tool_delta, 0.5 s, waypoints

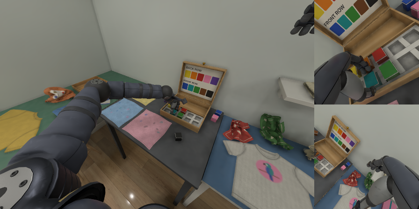R 313 23 254, 0 100 0, 42 0 91, 96, tips 15 -12 123, 21 106 124, 4 106 125, -13 107 122, -28 104 102. L 118 501 539, 0 100 0, -58 0 -81, 38, tips 15 -20 124, 24 -73 126, 7 -73 126, -10 -40 65, -21 -38 59. Base. Head 25 40. Camera 1373, 0 64 77, 100 0 0

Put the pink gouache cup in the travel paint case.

R500500500 L494509435500500498499t499501500i500498500m500499500r500500501l500500500
